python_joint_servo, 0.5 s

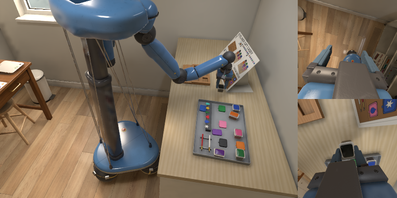R joints 29 29 84 0 -113 -67, 529 -464 928, 0 0 -100, 61 -79 0, 42. L joints 60 -6 137 0 -114 -16, 245 497 962, 14 25 -96, 70 -71 -8, 94. Torso joints 697. Base. Camera -569 -1019 1840, 48 57 -67, 76 -65 -1
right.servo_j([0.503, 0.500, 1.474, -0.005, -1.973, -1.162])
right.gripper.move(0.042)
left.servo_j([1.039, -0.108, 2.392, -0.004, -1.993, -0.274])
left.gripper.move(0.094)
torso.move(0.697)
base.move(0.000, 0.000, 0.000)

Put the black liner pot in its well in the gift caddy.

right.servo_j([0.242, 0.584, 1.329, 0.003, -1.915, -0.914])
right.gripper.move(0.035)
left.servo_j([1.040, -0.108, 2.392, -0.003, -1.993, -0.274])
